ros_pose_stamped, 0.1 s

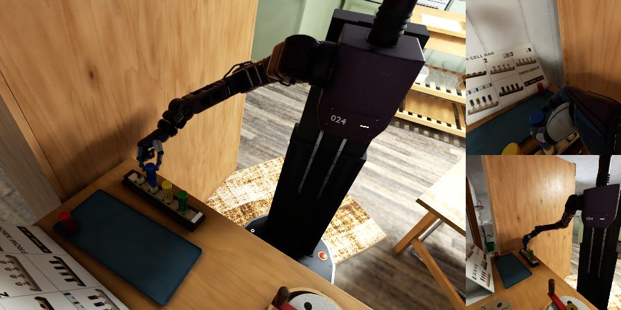R 282 -488 133, 70 37 -61, 47 -88 0, 14, tips 13 19 104, 13 54 105, 6 37 54, -8 34 49, -18 33 44. Base. Camera 742 -117 739, -70 -19 -69, -34 94 8
pose: {position: {x: 0.2824, y: -0.4879, z: 0.1328}, orientation: {x: -0.872, y: -0.216, z: -0.427, w: 0.106}}
gripper: {position: 0.0137}
thumb: {thumb_x: 0.0131, thumb_y: 0.0190, thumb_z: 0.1045}
index: {index_x: 0.0130, index_y: 0.0537, index_z: 0.1054}
middle: {middle_x: 0.0059, middle_y: 0.0371, middle_z: 0.0542}
ring: {ring_x: -0.0081, ring_y: 0.0336, ring_z: 0.0488}
little: {little_x: -0.0178, little_y: 0.0335, little_z: 0.0442}
base: {forward: 0.0000, left: 0.0000, turn_left: 0.000}

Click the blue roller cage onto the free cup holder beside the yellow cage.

pose: {position: {x: 0.2799, y: -0.4873, z: 0.1314}, orientation: {x: -0.871, y: -0.217, z: -0.427, w: 0.108}}
gripper: {position: 0.0002}
thumb: {thumb_x: 0.0136, thumb_y: 0.0319, thumb_z: 0.1020}
index: {index_x: 0.0148, index_y: 0.0415, index_z: 0.1015}
middle: {middle_x: 0.0058, middle_y: 0.0381, middle_z: 0.0522}
ring: {ring_x: -0.0081, ring_y: 0.0346, ring_z: 0.0478}
little: {little_x: -0.0178, little_y: 0.0345, little_z: 0.0432}
